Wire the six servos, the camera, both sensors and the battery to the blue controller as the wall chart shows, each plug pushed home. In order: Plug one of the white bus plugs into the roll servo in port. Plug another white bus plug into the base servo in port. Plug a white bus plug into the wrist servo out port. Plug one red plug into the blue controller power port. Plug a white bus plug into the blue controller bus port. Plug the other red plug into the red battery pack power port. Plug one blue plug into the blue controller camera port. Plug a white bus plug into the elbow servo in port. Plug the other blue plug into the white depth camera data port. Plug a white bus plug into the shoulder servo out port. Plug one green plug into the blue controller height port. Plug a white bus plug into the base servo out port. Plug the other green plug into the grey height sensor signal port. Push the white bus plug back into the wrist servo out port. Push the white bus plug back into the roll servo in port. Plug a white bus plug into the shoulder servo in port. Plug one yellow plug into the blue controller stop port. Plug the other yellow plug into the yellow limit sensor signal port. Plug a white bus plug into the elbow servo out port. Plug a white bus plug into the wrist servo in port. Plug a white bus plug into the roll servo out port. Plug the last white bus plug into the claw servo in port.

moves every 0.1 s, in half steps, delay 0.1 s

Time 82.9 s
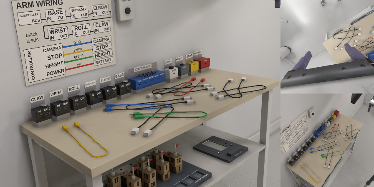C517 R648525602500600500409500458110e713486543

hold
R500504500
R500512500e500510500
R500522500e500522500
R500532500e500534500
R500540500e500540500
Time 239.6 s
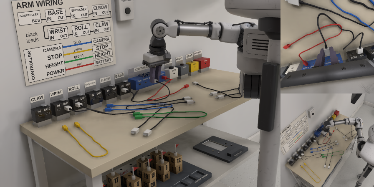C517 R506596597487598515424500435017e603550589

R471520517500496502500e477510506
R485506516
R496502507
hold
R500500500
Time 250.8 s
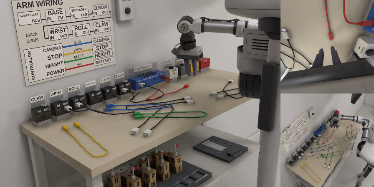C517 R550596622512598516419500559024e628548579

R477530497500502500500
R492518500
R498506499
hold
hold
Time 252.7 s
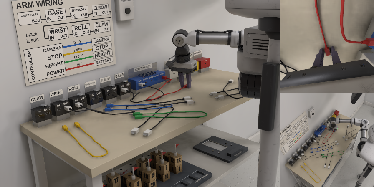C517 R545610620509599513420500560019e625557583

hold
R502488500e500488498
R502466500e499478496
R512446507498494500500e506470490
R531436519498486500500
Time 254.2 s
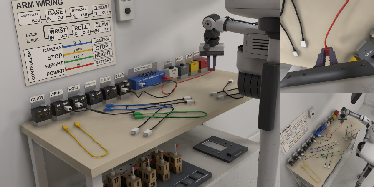C517 R579598642503599514402500521013e642556572

hold
hold
hold
R505490519500496500500
R512480540500486500500
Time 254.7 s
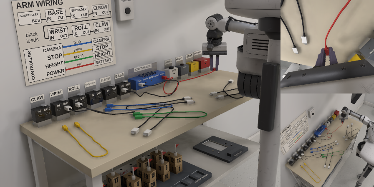C517 R582598644503599515402500520013e642556572

R517484560500464500500
R519494570500444500500e469502524
R519500570500434500500e467504524
R518500566502430500500e465508525
R518504566502428500500e457508527
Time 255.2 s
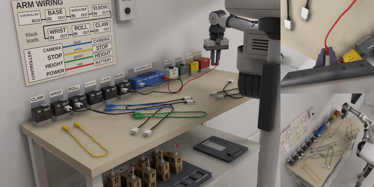C517 R586595660497599513402499482013e635556577

R516506566502432500500e444502532
R509518564502446500500
R502530559502464500500
R492526545501482498500
R484512528
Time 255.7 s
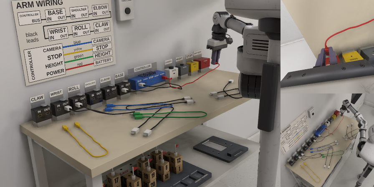C517 R589599677489599510425499433013e619559586

R487502513
R495500505502500500500
hold
hold
hold
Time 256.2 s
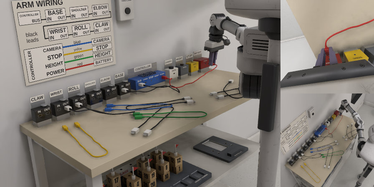C517 R586601681490599511427500432013e612559588

R496502507
R491502513502500501500
R491502513
R494500508502500500500
R494500508
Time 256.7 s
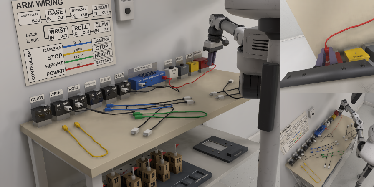C517 R585601683490599511427500432013e609559589

R492500510
R487500515
R484498518
R484500518
R487500515
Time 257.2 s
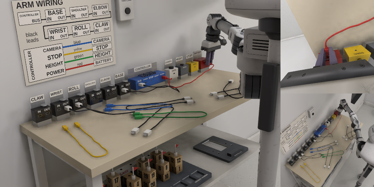C517 R583601685490599510427500432013e600558591

R497500505
R502500500
hold
hold
hold
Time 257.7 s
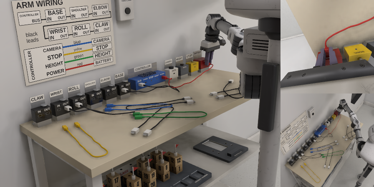C517 R582601686490599512427501432013e601559591

R502500500500500500510
R502500500500500500509
hold
hold
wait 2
R500486498
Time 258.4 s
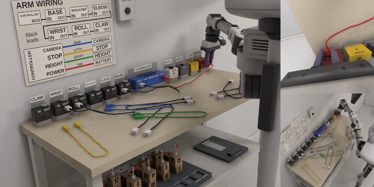C517 R582601686490599512427501432022e601559590

R503460495
R496444484
R482442469500498500500
R462458452500494500500e566482482
R439478436500492500500e569490479
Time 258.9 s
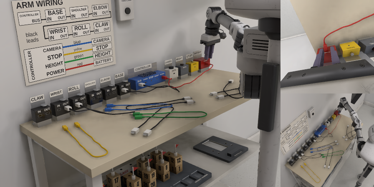C517 R581591682490599512427501431022e605555589

R427496427498490500500e555502482
R421504427499490502500e540508488
R421506427499488502500e529508491
R421506427499486502500e519510493
R419506429499486502500e508508498
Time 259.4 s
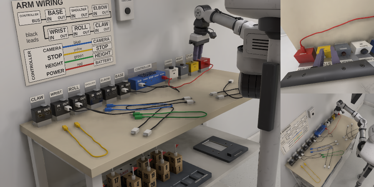C517 R562588663489599512434501425022e619554585

R419504429499486502500e502506500
R419504427499484502500e493502504
R421506427500482500500e489504505
R423506428500482500500e481504509
R423506428499484502500e480504509
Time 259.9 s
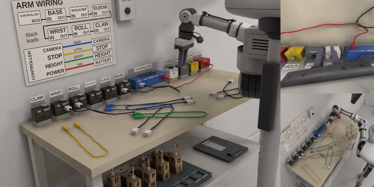C517 R541590643486599510445501416022e619555585

R421506429499484502500e472502511
R421506429500482500500e469500509
R421504429500482500500e464498511
R423504430499484502500e460500512
R423504430499484502500e454502513
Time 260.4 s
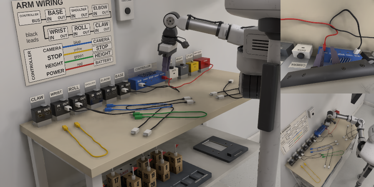C517 R520591623484598508460501409022e611555588

R423506428500482502500e449502512
R421504429500482502500e443494510
R423504428500484500500e440496508
R423504428498486500500e436498507
R421506429499486502500e435500505
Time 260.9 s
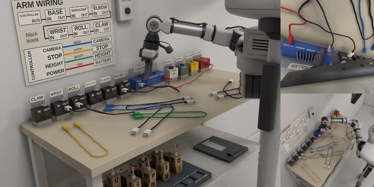C517 R499592603482598505475501403022e597555590

R421504429500486502500e433498502
R423504428500486502500e425494497
R423504428500486502500e422494494
R421504429500488502500e420496491
R426510433500490500500e423500488
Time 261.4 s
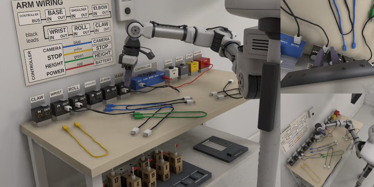C517 R477594583481598503487500401022e577554590

R434520438500492500500e429506486
R450528454499494502500e453512491
R471532474
R489526490
hold
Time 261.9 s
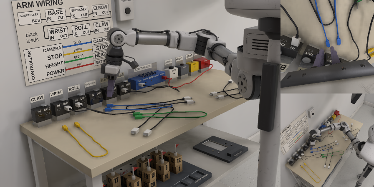C517 R462599569480598501494500400022e561556587

hold
R500500500
hold
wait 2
R500522500500500500503
R500544500
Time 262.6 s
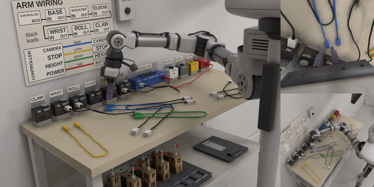C517 R462601568480598501494500400022e561557588

R500546500
R500534500502502500500
R500518500
R500506498500500500500
hold
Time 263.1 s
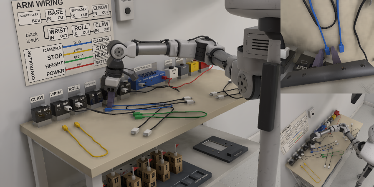C517 R462610568480598502493500400025e561561588

hold
hold
hold
R500502500500500500475
hold
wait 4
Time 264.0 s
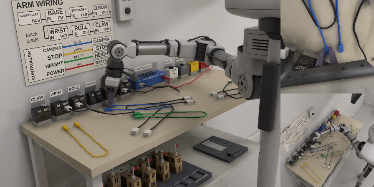C517 R462610568480598501494500400013e561562588

R502488500
R505466495500502500500e501476498
R513440495500508500500e507460496
R523422501500516500500e516454496
R539428515500524500500e533458500
R560452535500528500500e557472507
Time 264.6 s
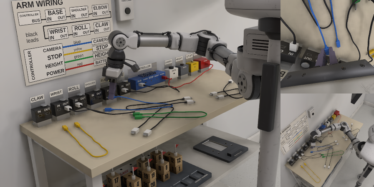C517 R465599568480598503487500401013e563555588

R572478551500532500500e575488511
R576494558500534500500e576494508
R574500560500536498500e573494505
R574502560500536498500e573498503
R576502560500536500500e572498499
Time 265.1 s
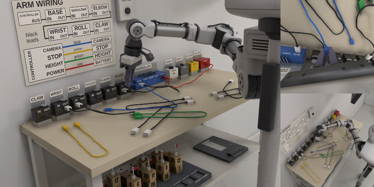C517 R483592581481598509458500409013e582550590

R576502560500536500500e573502497
R574502560500532500500e568502494
R574506560500528500500e564502491
R558522554500522500500e554512493
R530542540500512500500e527524500
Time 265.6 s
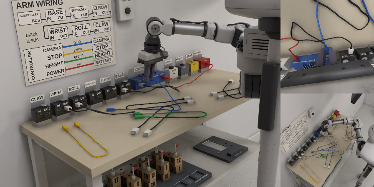C517 R504593598485598514431500427013e602551589

R503544530500506498500e501520504
R489526523
R487508515
hold
R499500502
